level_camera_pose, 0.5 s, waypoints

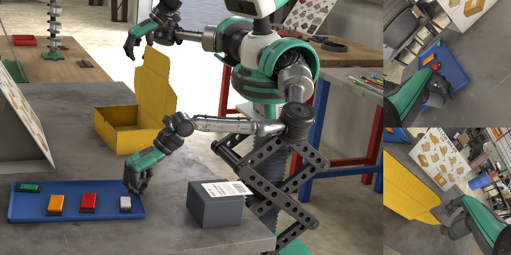R -149 440 1927, -5 99 12, -90 0 -43, 28, tips 15 26 124, 23 68 125, 6 69 125, -10 40 66, -21 40 59. L -85 671 1340, 0 100 1, 97 0 23, 0, tips 15 -39 124, 23 -51 124, 7 -51 124, -10 -40 59, -21 -40 53. Base. Camera 688, 3 34 94, 100 -9 0
R463610732495599512410500457028t500500500i500500500m500500500r500500500l500500500 L479668585500600501597500523000t500500500i500500500m500500500r500500500l500500500 B500500500

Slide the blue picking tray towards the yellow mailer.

R462610731495599513410501457028i500499500m500499499r500500499l499500499 L490669596500600501597500523000t502480492i499507497m498508496r500500499l500499499
